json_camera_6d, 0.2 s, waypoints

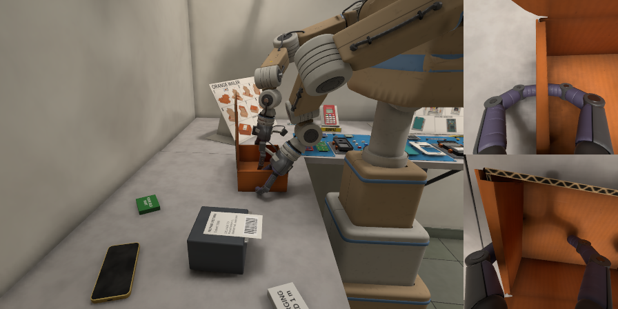R 96 25 972, -15 91 39, 7 41 -91, 87, tips 0 -52 146, 0 51 147. L 73 111 802, -60 74 30, 2 -36 93, 4, tips 0 13 129, 0 -8 129. Base. Camera 412, -1 -93 -38
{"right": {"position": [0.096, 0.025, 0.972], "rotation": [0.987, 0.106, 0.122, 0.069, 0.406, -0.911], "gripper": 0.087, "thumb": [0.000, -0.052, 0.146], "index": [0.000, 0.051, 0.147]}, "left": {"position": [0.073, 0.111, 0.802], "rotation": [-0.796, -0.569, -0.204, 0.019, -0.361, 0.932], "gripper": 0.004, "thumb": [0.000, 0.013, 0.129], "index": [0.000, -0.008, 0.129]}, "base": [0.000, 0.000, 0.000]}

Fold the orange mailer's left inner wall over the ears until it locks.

{"right": {"position": [0.098, 0.030, 0.980], "rotation": [0.987, 0.098, 0.127, 0.071, 0.442, -0.894], "gripper": 0.073, "thumb": [0.000, -0.053, 0.146], "index": [0.000, 0.039, 0.148]}, "left": {"position": [0.075, 0.118, 0.804], "rotation": [-0.794, -0.574, -0.198, 0.011, -0.340, 0.940], "gripper": 0.000, "thumb": [0.000, 0.007, 0.126], "index": [0.000, 0.001, 0.124]}, "base": [0.000, -0.001, 0.000]}
